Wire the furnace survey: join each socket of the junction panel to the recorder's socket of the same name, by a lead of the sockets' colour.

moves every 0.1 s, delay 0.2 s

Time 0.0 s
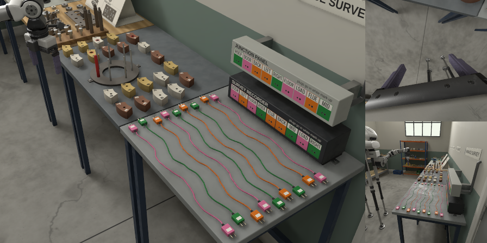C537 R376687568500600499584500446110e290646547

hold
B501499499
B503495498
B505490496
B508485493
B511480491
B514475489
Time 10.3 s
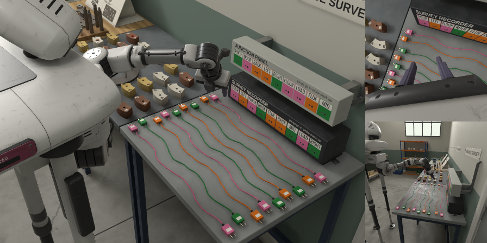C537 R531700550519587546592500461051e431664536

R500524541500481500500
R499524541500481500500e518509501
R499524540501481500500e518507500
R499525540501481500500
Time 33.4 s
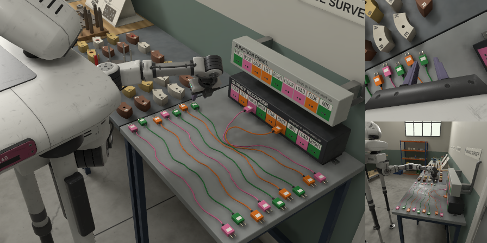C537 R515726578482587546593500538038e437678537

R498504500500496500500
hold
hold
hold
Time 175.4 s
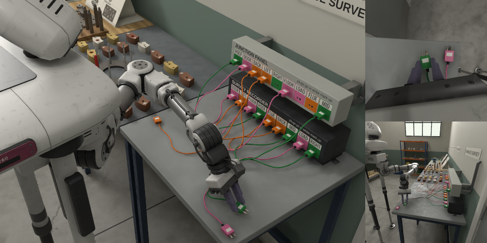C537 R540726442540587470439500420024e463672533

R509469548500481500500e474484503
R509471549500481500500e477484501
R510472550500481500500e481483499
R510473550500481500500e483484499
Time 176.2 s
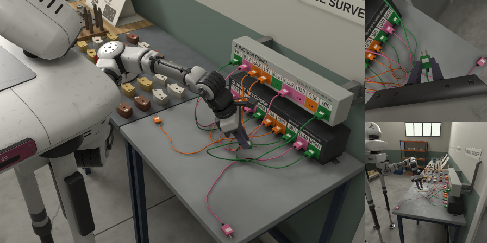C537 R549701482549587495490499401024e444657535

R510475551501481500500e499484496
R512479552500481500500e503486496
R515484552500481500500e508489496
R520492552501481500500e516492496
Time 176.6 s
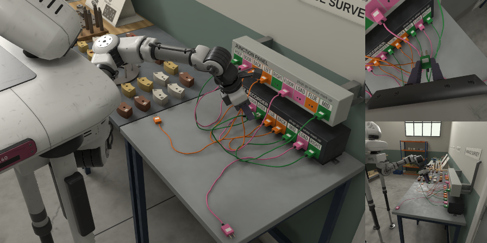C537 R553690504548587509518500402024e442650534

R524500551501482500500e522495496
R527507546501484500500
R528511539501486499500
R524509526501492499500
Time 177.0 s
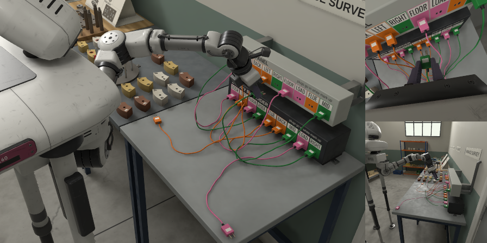C537 R562686526544587521544500410024e448647532

R517504515
R509501506500500500500
R503501501
hold
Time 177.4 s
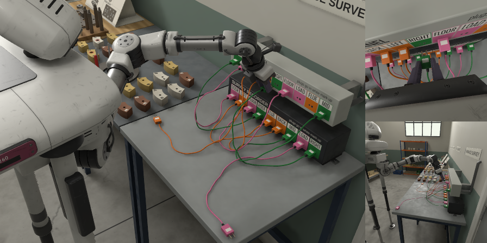C537 R572689538541587527555500417024e458649531

hold
hold
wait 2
R502500502
R504501504
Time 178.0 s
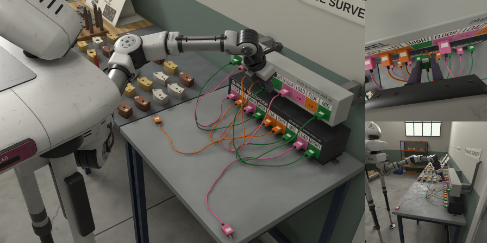C537 R572689538541587527555500417024e459650530

R506501505e506498498
R508500506
R509499506
R510501505501500499500
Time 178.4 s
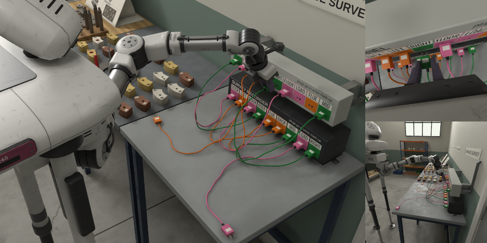C537 R574690540541587527555500417024e460650530

R509502506
R509502506
R509503507501500499500
R507503506501500498500
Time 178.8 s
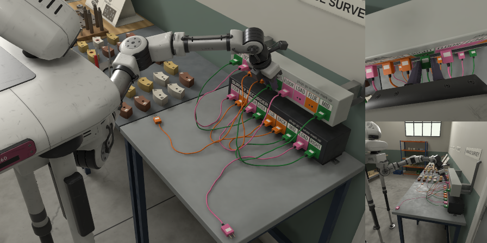C537 R578689542541587528555500417024e464650529

R507503506
R507503505
R503502502501500499500
R499501500500500500500
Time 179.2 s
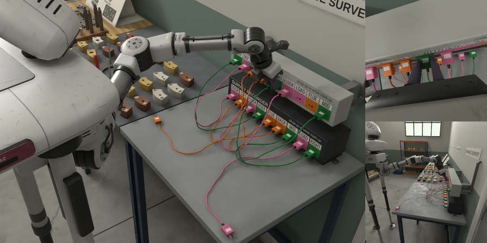C537 R578689542541587528555500417024e465651529

R498500499
hold
hold
R499500499499500501514
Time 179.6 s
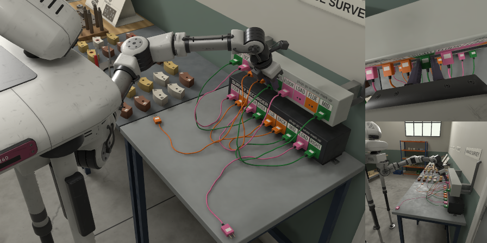C537 R578689542541587528555500417024e464651529

hold
R499500499500500500500
R499500500
hold
hold
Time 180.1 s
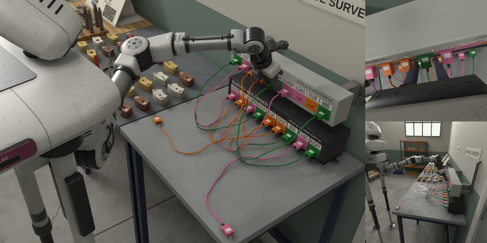C537 R578689542541587527555500417038e464651529

hold
hold
R497494498
R492489496500499500500e493490499
R478486496500494500500e482485500
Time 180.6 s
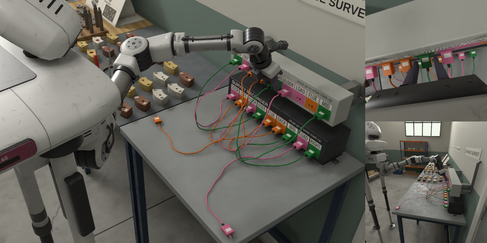C537 R578689542541587527555500417038e464651529

R464488498500489500500e472484502
R453494501500485500500e465495506
R448501503500483500500e463504508
R446506505499482500500
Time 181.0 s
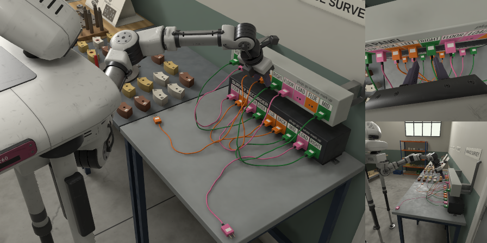C537 R566684541538587532564500423038e457646530

R446508506499481500500
R446511507500481501500
R447513506500482501500e462496497
R447515506500482500500e462497496
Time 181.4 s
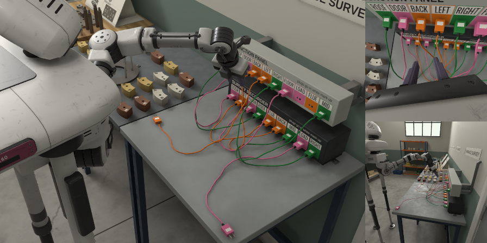C537 R544686543529587541582500443038e440647533

R447517507500481500500e464499495
R449520507499481500500e466503495
R451524506499482501500e468505495
R451526506500482501500e470507495
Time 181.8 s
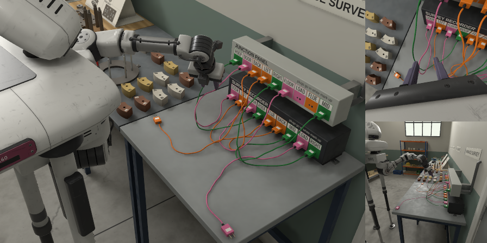C537 R521693546517586548594500467038e424646531

R452527507500481500500e471508494
R454529508500481500500e473509494
R456531508500482500500e476510494
R458534507500482500500e479513495
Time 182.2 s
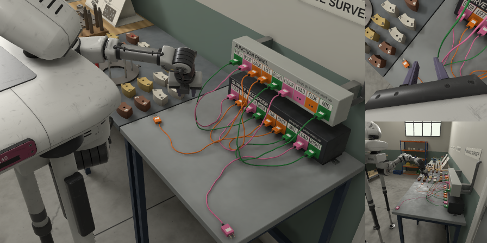C537 R501704550503587550600500494038e410649529

R460536506500482500500e481513495
R464537506500483501500
R470535505500484501500e490508498
R481527504500488500500e497504500
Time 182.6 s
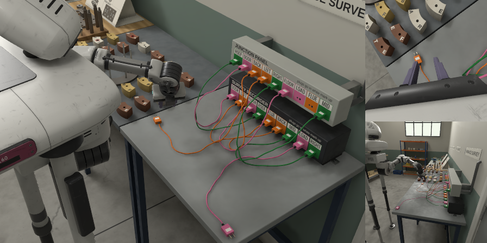C537 R483719553490586549598499520038e401654527

R490518502500493500500e500504501
R497509500500497500500
hold
R500500500
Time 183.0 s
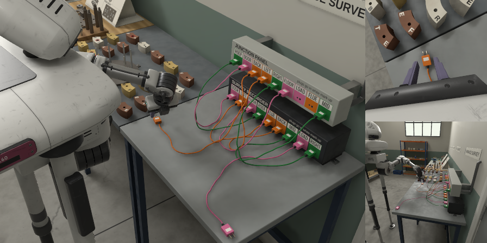C537 R476729554482586547594500535038e398657527

hold
R500500500
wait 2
R499507502
R498514504
R499518504499500500500
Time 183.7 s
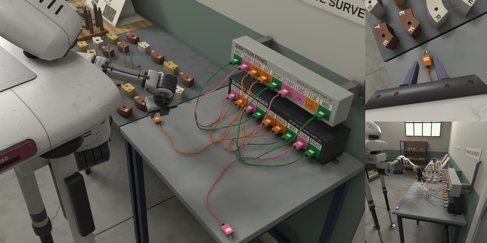C537 R476729554482586547594500535038e398657527

R500517502
R500511501
hold
hold
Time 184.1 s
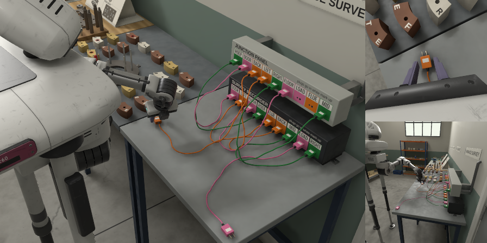C537 R476737556482587546594500535038e399662528

R499500500500500500462
hold
R500500500
hold
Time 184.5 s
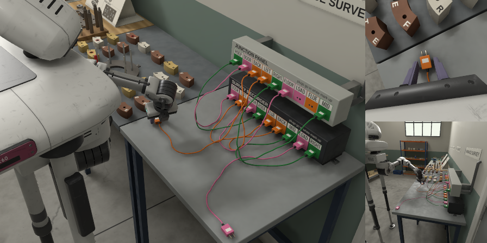C537 R475737556482587547594500535038e399662528

hold
hold
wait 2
R500493500e500493499
R502485498e499487498
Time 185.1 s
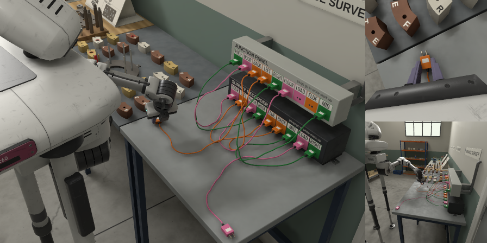C537 R476737556482587547594500535024e399662528

R511474493500504500500
R521467487500509500500
R530465482500513500500
R537467478500515500500e520482504
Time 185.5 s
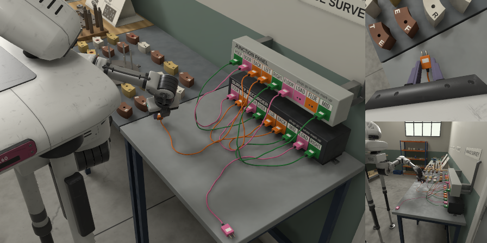C537 R479729554484587547595500531024e399658527

R541469477500515500500e526482506
R542471476500515500500e528485506
R542472476500516500500e529487505
R543473475500516500500e530489505
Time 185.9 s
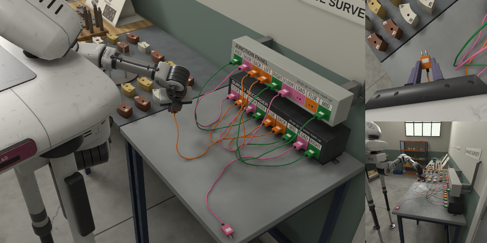C537 R496713543496587550600500508024e410649529

R544474475500516500500e532491505
R545475476500515500500e534491504
R546476477500515500500e535490502
R546477476499516500500e536490500
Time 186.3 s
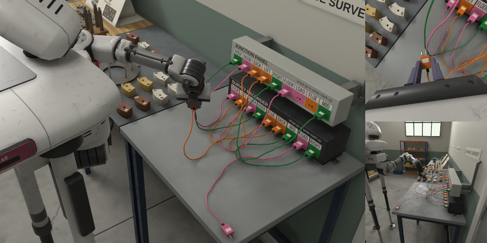C537 R512704533506587550599501487024e420646531

R547478477499516499500e537503503
R548479478500516499500e540512505
R548482479500515500500
R549483478500515500500
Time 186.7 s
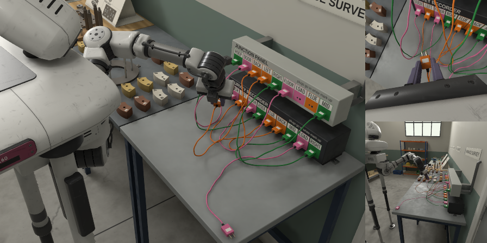C537 R532694523517587546594500465024e436643531

R550486478500516499500
R552489480500516499500e539500492
R553494482500516500500e539500490
R554497483500516500500e538502489
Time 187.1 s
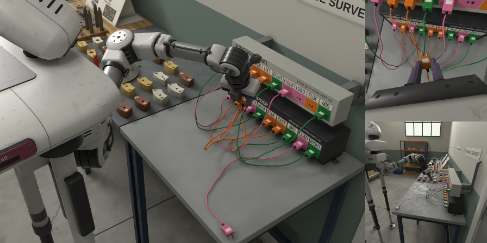C537 R553687513527587541583500444024e454646530

R554501485500516499500e539507488
R554504487501515499500e536510488
R552507492501515499500e535512487
R547509497500513499500e530513488
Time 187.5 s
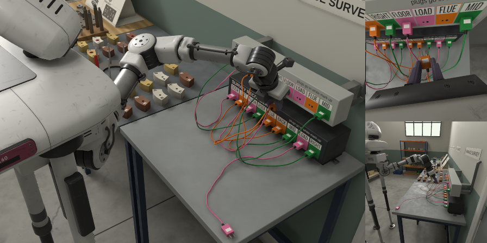C537 R575686506536587533568500427024e471647525

R534507504500508499500e521510491
R520503507500504499500
R508500506
R502500503500500500500
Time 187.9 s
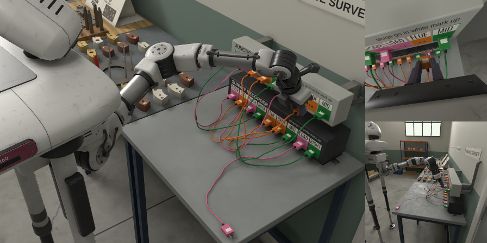C537 R593689505541587527556500417024e484651520

hold
hold
hold
hold
hold
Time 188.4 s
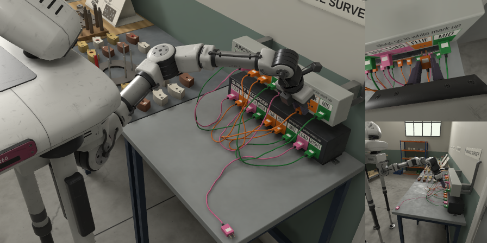C537 R594689506541587527555500417024e485652519

R502500502
R504500503
R507501504
R508501505
R509500507
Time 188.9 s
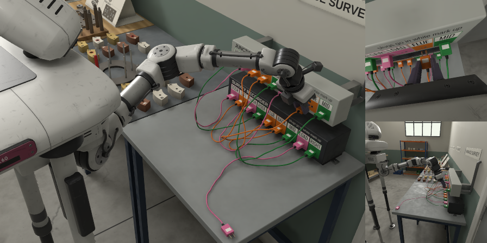C537 R595689507541587527555500417024e486652519

R509500507501500499500
R510502507
R509502506
R509503507501500498500
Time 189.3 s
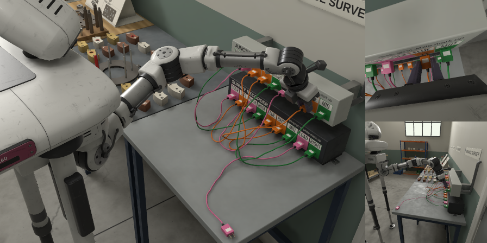C537 R599689509541587527555500417024e488653517

R510503507
R507503506
hold
R503502502500500499500
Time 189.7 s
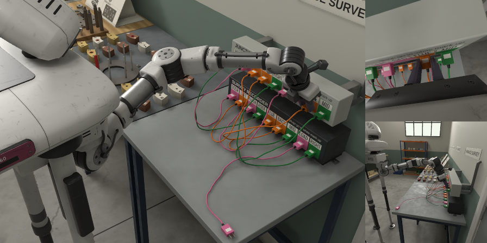C537 R600689510541587527555500417024e490654516

R499501500e497497502
R498500499500500500500e497496501
hold
hold
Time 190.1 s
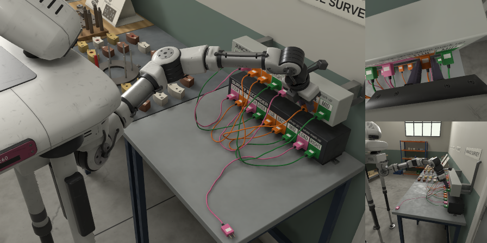C537 R600689510542587527555500416024e489653517

hold
R498500499499500501514
hold
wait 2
R499500499500499500500
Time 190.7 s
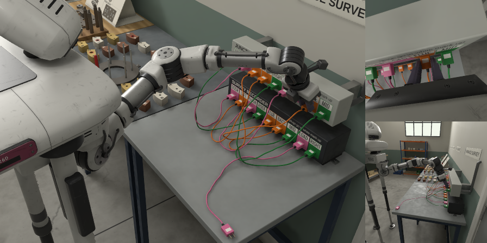C537 R600689510542587527555500416024e489653517

R500500500
hold
hold
R497494498
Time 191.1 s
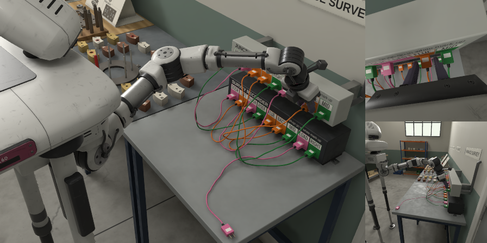C537 R599689509541587527556500417038e489653517

R493488494500502500500
R485486485500507500500
R479489476500512500500e482493510
R475495469500515500500e479496512
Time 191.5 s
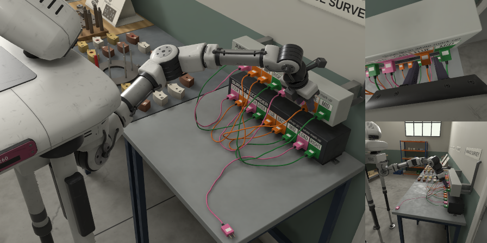C537 R597686508542587526554500416038e488652517

R473501465500518500500e479502513
R473505464500519500500e479506513
R472508464500519500500e481507512
R472509464500519501500e484508510
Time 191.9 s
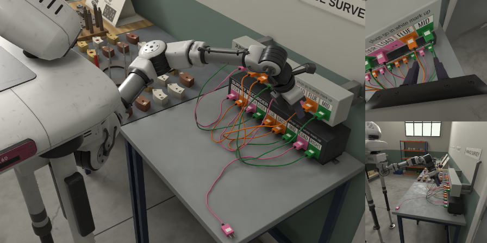C537 R584685493548587515529500404038e477651524

R473510463499519501500e486510509
R473512464499518500500
R473513464500518500500
R473513464500519500500
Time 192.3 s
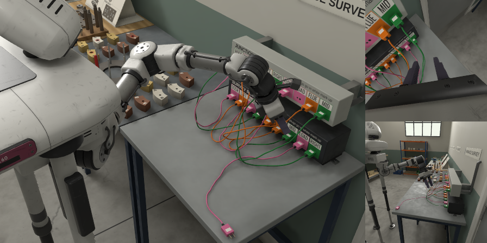C537 R574688479550587503506500400038e472654527

R473515465500519501500e492514506
R474517466500519501500e493512505
R474518466500519500500e494512504
R474520467500518500500
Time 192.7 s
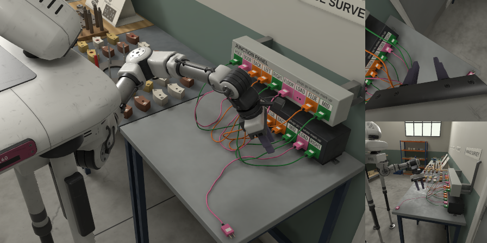C537 R562694465549587489478500402038e468660530

R474521468499518501500
R474523469500519501500
R475524469500519500500
R475526470500519500500e500517501
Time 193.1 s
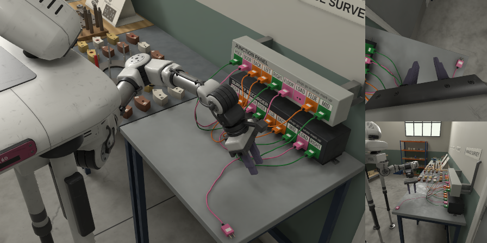C537 R550703451544587476453500412038e466667532

R475528471500519500500e502517500
R476529473500518500500e502518499
R477529473500518500500
R479530476500518500500
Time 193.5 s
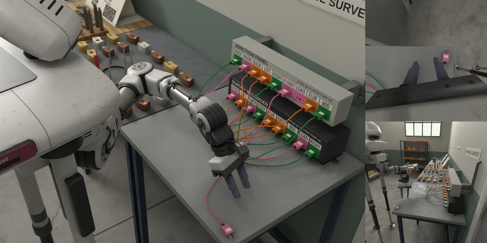C537 R539714438536587465430501428038e466675532

R482529480500516501500
R488523487500512501500
R493515493500508500500
R497507497
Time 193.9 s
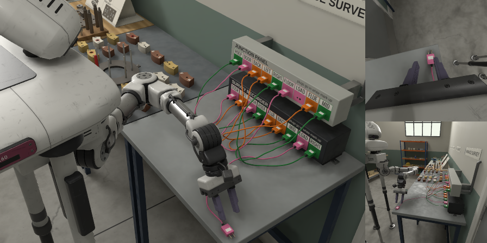C537 R530727429525587457414500449038e469684531

hold
R500500500
hold
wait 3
R501507498
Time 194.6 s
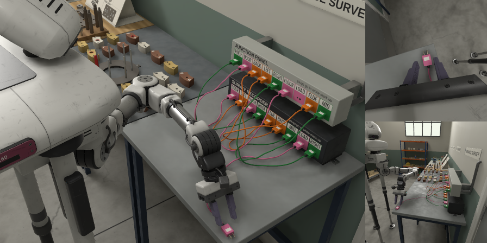C537 R529729428524587456413500452038e468686531

R502514496
R502518497e503507498
R501517498500499500500e501506499
R500511500
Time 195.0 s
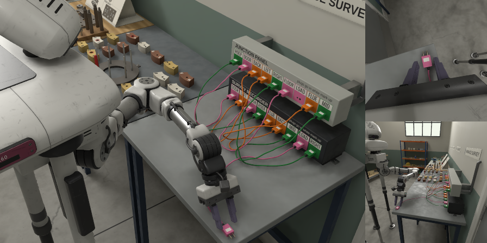C537 R530733427524587456413500452038e469687530

hold
R500500500
R500499500500500500462
R500500500
hold
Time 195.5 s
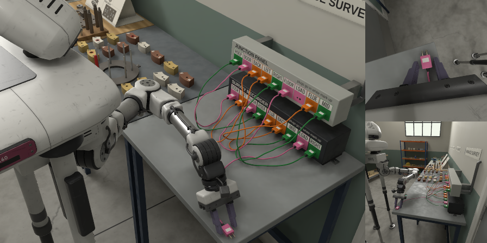C537 R530737427525587457413500451038e469689530

hold
hold
hold
hold
hold
